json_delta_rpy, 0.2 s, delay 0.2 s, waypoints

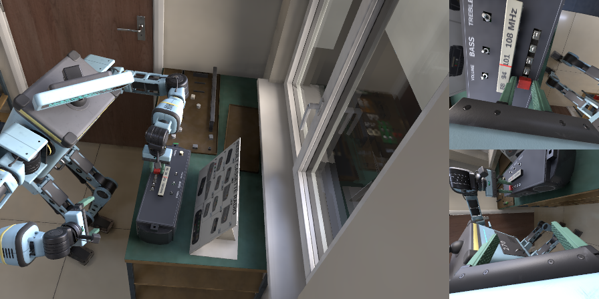R 394 -327 232, -5 85 -52, 37 -47 -80, 108. L 461 18 134, -1 0 -100, -96 -26 1, 31. Base. Camera 939 -900 1461, -15 65 -75, 92 36 13

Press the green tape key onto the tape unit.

{"right": {"position": {"x": -0.3, "y": 0.8, "z": -0.1}}, "left": {"position": {"x": -1.8, "y": 4.7, "z": 20.0}, "rotation": {"roll": 0.3, "pitch": -0.6, "yaw": -0.4}}, "base": {"forward": 0.0, "left": -0.1, "turn_left": 0.0}}
